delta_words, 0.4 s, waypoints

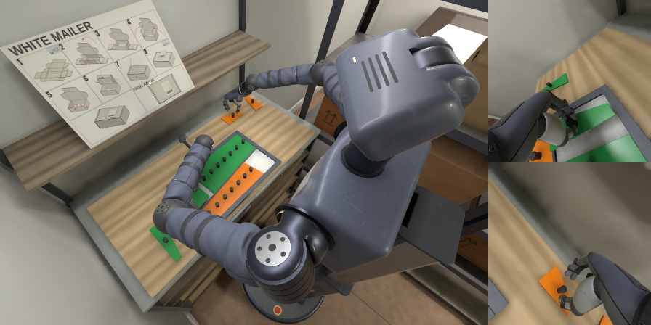R -51 810 892, 0 100 0, -90 0 44, 36, tips 15 21 124, 23 72 126, 7 72 125, -10 41 66, -22 39 59. L -215 828 435, 0 100 0, 58 0 81, 6, tips 15 -35 124, 24 -56 125, 6 -56 125, -10 -43 56, -22 -42 51. Base. Camera 889, 1 83 56, 100 -1 0

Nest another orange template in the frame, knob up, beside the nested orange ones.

R right 4 down 22 away 12 ccw 3t500500500i500500500m500499500r500500500l500500500 L right 0 tipaway 0 close 6t502488496i498506498m500507497r499500500l500500500
